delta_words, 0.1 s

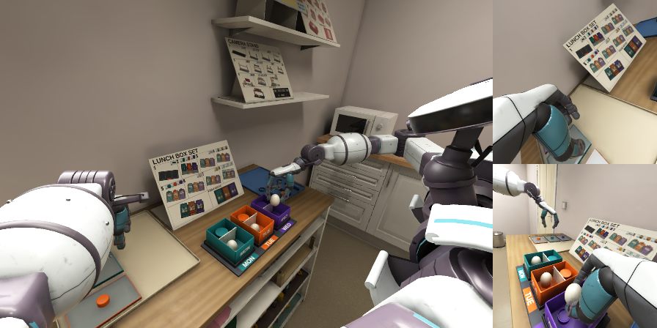R 161 505 798, -18 90 -39, -98 -17 7, 20, tips 21 30 153, 23 86 155, 9 56 79. L -328 472 495, 0 100 0, 41 0 -91, 43, tips 22 -26 153, 34 -90 155, 9 -90 154. Base. Camera 628, 3 41 91, 100 -7 0

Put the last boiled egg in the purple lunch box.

R left 2 down 17 near 13 tipaway 0 close 15t500508499i501492499m500499501 L right 1 down 1 open 1t500500500i500500499 B500500500
